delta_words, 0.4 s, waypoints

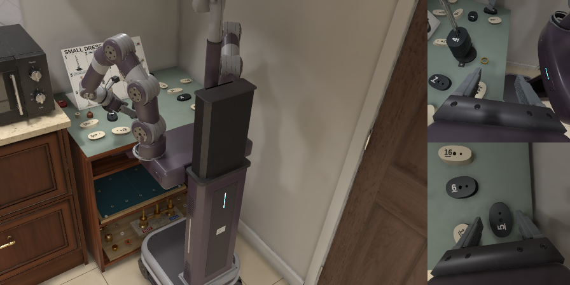R 49 1040 1903, -28 91 29, 75 2 66, 73. L -301 933 1526, 61 64 46, 59 1 -81, 74. Base. Camera 1884, 4 58 81, 100 -7 0

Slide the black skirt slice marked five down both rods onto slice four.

R left 1 down 24 away 4 tipaway 0 L right 0 B500500500
